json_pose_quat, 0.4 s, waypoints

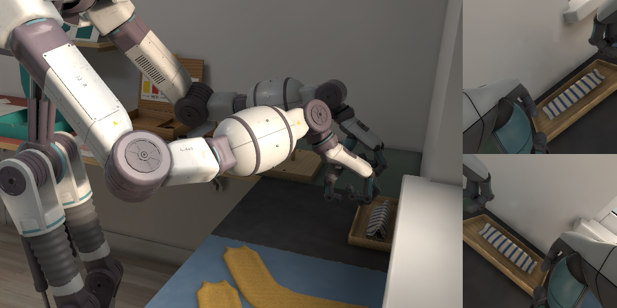R 771 -17 95, 1 1 -100, 100 -6 1, 18, tips 24 31 133, 25 85 135, 8 55 93. L 817 208 95, 1 2 -100, -95 30 -1, 17, tips 24 -32 133, 25 -85 135, 9 -54 93. Base. Camera 648 -1210 622, -14 93 -33, 99 16 3
{"right": {"position": [0.771, -0.017, 0.095], "rotation": [0.000, 0.726, 0.687, 0.010], "gripper": 0.018, "thumb": [0.024, 0.031, 0.133], "index": [0.025, 0.085, 0.135], "middle": [0.008, 0.055, 0.093]}, "left": {"position": [0.817, 0.208, 0.095], "rotation": [0.009, -0.592, 0.806, 0.003], "gripper": 0.017, "thumb": [0.024, -0.032, 0.133], "index": [0.025, -0.085, 0.135], "middle": [0.009, -0.054, 0.093]}, "base": [0.000, 0.000, 0.000]}

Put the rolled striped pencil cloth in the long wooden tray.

{"right": {"position": [0.734, -0.022, 0.127], "rotation": [-0.002, 0.726, 0.688, 0.006], "thumb": [0.024, 0.030, 0.134]}, "left": {"position": [0.785, 0.225, 0.128], "rotation": [0.005, -0.592, 0.806, 0.004]}}
